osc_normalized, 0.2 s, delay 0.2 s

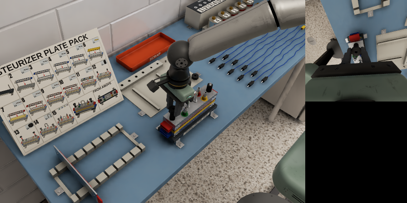R 476 319 1015, 0 0 -100, 99 -15 0, 29. Base. Camera 95 825 1724, 47 -50 -73, -70 -71 4

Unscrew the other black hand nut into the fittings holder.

[0.000, 0.000, 0.000, -0.001, 0.000, 0.684, 0.98, 0.000, 0.000, 0.000]
